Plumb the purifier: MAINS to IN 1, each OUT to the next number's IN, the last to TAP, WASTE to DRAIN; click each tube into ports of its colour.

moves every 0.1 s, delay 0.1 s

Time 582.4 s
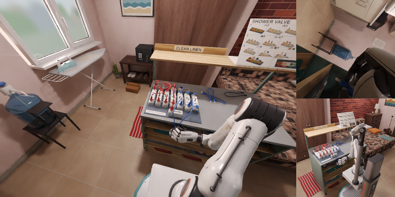C544 R555693361454523586412503453011t525543654i525590657m509562605r486557593l470556585e596572304 E514543

hold
hold
hold
hold
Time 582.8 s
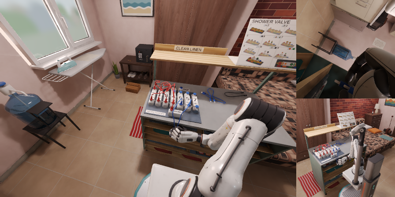C544 R555693361454522586412503453011t525543654i525590657m509562605r486557593l470556585e596572304 E514543

Ri500499499
Rt500505500i501494499
Ri501495500
Ri501495500
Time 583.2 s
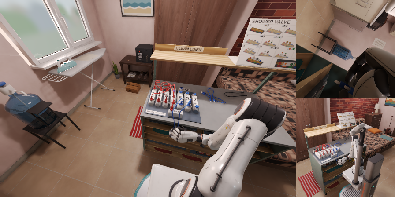C544 R555693361454522586412503453009t525544654i525588656m509562605r486557593l470556585e596572304 E514543

Rt499502500i500495500
Rt499502500i500495500
Rt500502500i500495500
Rt500503500i500495500
